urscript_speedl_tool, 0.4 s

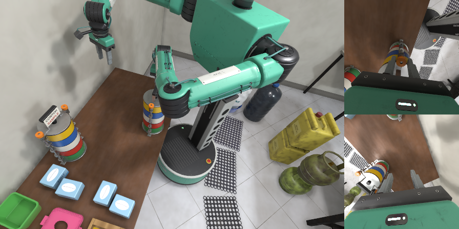R -251 532 728, 0 100 -1, -81 0 58, 50. L 23 689 757, 1 100 0, 98 -1 -19, 33. Base. Camera 1747, 11 78 62, 99 -13 0

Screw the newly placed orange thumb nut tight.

speedl(in_tool([0.000, 0.000, 0.000, 0.00, 0.00, 0.00]), a=5) # right
rq_move(138) # right
speedl(in_tool([-0.002, 0.000, 0.000, 0.00, -0.02, -0.01]), a=5) # left
rq_move(196) # left
set_base([0.000, 0.000, 0.000])
